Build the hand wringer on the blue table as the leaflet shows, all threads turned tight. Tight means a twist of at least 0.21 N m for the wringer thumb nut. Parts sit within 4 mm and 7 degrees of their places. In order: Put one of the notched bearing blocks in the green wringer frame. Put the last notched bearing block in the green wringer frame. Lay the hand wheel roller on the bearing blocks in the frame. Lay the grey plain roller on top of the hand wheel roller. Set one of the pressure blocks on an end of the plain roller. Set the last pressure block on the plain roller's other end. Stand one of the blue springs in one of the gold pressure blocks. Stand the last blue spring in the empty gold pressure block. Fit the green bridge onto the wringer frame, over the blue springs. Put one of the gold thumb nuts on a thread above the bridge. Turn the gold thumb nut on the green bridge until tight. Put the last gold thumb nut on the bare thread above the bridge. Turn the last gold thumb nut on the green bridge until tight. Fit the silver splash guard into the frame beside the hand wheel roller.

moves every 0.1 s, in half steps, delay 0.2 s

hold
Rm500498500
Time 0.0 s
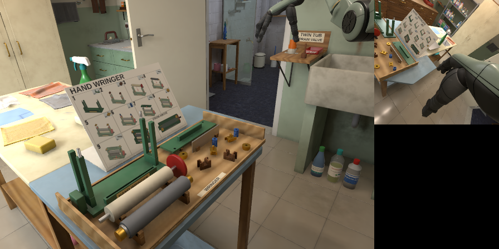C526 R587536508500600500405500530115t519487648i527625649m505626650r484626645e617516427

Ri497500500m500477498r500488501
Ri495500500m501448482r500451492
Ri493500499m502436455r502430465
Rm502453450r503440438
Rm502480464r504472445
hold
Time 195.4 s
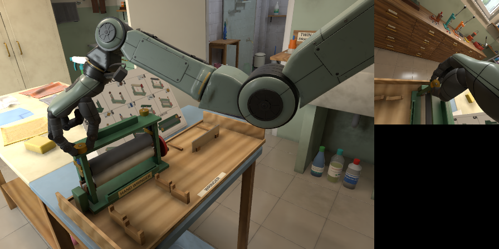C526 R433573378500600500402500478017t516538648i532574650m508576650r487549571e536542357

R501498502500534500500
Rt511530489r500501498
Rt513528490i496487495m499482492r500502499
Rt514526491m499483493
R501500502500500500500t514524492i497488496m499484494
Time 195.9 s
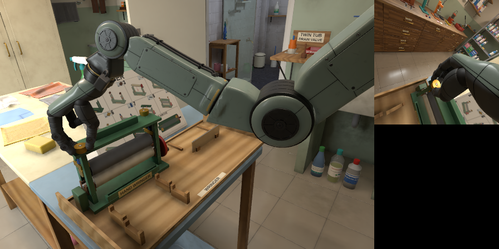C526 R433573378500600500400500504018t513538648i532573650m508576650r487551568e539545352

hold
Rt515525492
hold
R500500500500500500500
hold
Rt515526491i496487495
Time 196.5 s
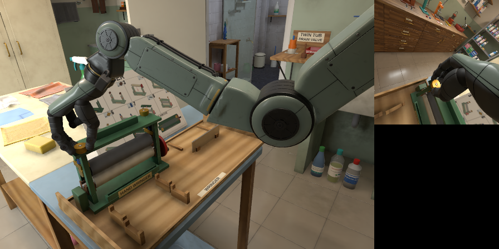C526 R433573378499600500400499503018t515537648i532573650m507576650r487552568e539545353

hold
Rt515523492i497488496m500487494
Rt507511498i499495499m500494498
Rt499500500i501500500m500500501
Rt500499500m500501500
Ri500501500
Rt501500500m500501500
Rt501499500i499502500m500502500
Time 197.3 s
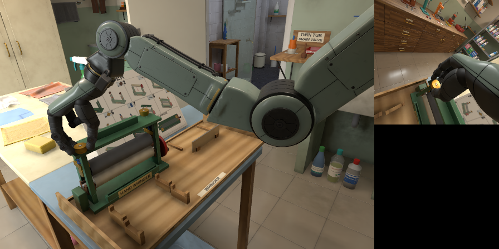C526 R433573378499600500400499503022t514535648i533575650m507578651r487552568e539545353

Rt502495500i499507500m500505500r500499502
Rt504490500i499511499m500509499r500498506
Rt504493500i499508499m501509499r500497508
Ri499503500r500498508
Rm501500500r500499506
Rm500497500
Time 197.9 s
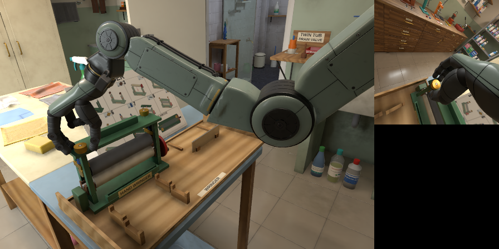C526 R433573378499600500400499503040t518527648i531586650m508588650r487549576e539546353

Rt501501501
Rr500500501
hold
hold
R501492502t500499500
R503482505501502497500i500501500m500501500
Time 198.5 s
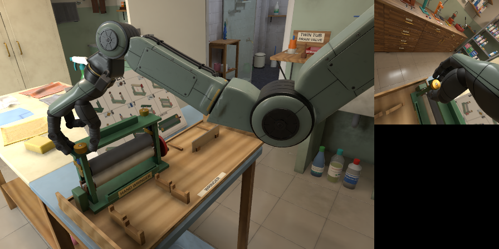C526 R433573378499600500400499503038t519528649i531585650m508585650r487549580e539545353

R510474512
R518470517
R522474519
R520482516
R511490510500500500500
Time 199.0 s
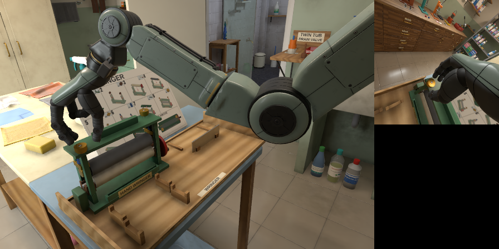C526 R436567382500600500400500504040t519527649i531586650m508586650r487549580e539545355

hold
hold
hold
Rt500511500i497510500m497492500r500498494
Rt502525497i496514500m497487497
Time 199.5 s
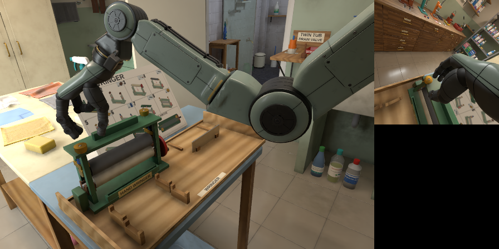C526 R438565383500600500400500504040t519527649i531586650m508586650r487549580e539545355

Rt503528495m498484494r500498494
Rt504528493i499506500m501485493r500498496
Rm501485492
Rm501486492
Rm500487491
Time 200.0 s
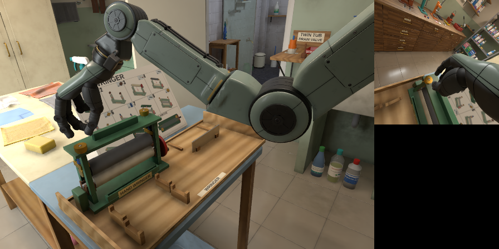C526 R438565383500600500400500504002t523561643i527600650m506565642r487546572e539545355

Rm500487490
Rm500488489
Rm500489489
Rm500490488
Rm500490488
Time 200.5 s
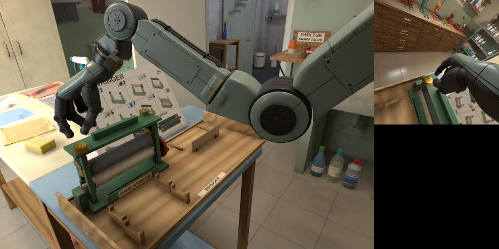C526 R438565383500600500400500504000t524564642i527600650m506545627r487545571e539545355

R502498499m500491488
R508494505501502502500m500492488
R519490514500506504500m501493488
R538492533502514511500m501495489
R560498552505520516500m500496490
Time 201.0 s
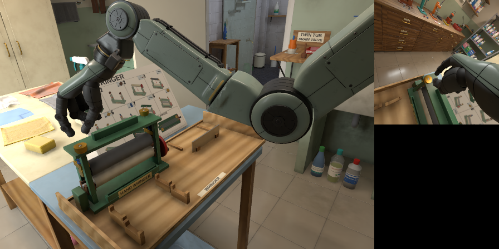C526 R439564384498600501400498506000t525564642i527600650m507536614r487545571e541546355

R580504565506526520500m500497491
R590506573507532522500m500498492
R593510578507534522500m500498492
R593512578507534519500m500498492
R590518577506532517500m500498492
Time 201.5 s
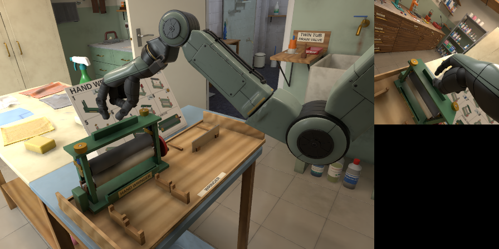C526 R460565403480598509407479531000t525564642i527600650m507535607r487545571e563559353

R589526576505532516500m500499492
R588534577505534511500m500499492
R586538575504534507500m500499492
R583542573502532503500m500499493
R581548574501530502500m501499493
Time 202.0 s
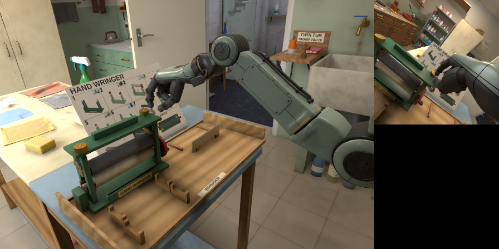C526 R484572424472594520425466556000t525565642i527600650m507536601r487545571e582566346

R580552572502530499500m501500493
R579556571501532497500m501500493
R575560568501530497500m500500493
R571566566501528497500m500500493
R559568555501524497500m500500493
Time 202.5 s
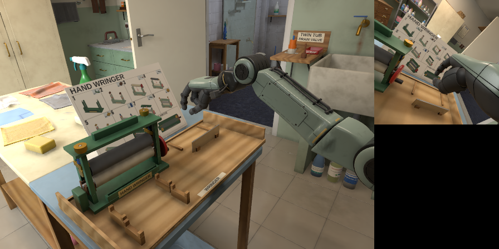C526 R506586444478594527444465575000t525565642i527600650m507537597r487545571e589568343

R542564539501518497500m500500493
R523548521501510497500m500501494
R510532508m500501494
R501516502m501501494
R500508500m501501494
